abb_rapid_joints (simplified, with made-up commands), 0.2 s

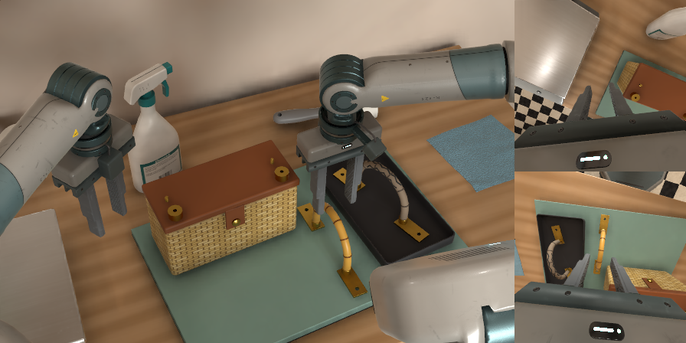R joints 99 34 -102 100 -85 82 63, 637 -166 974, 1 0 -100, -4 100 0, 50. L joints 90 34 -78 87 -92 101 87, 693 208 1034, 0 0 -100, 56 -83 0, 42. Torso joints 717. Base. Camera -176 278 2018, 64 -24 -73, -37 -93 -2
T_ROB_R: MoveAbsJ [99.2,33.5,-102.0,99.8,-85.1,81.7,62.9], v10, fine, tool0;
T_ROB_R: g_MoveTo 50.1;
T_ROB_L: MoveAbsJ [89.6,34.2,-78.3,86.9,-91.6,100.8,86.7], v10, fine, tool0;
T_ROB_L: g_MoveTo 41.8;
Set_torso [716.9];
Set_base [0.0,0.0,0.0];

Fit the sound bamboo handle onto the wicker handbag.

T_ROB_R: MoveAbsJ [98.7,33.3,-103.5,99.3,-85.2,80.2,62.5], v30, fine, tool0;
T_ROB_L: MoveAbsJ [89.6,34.2,-78.3,86.8,-91.6,100.9,86.7], v10, fine, tool0;
Set_torso [716.0];
Set_base [-0.1,0.0,0.0];
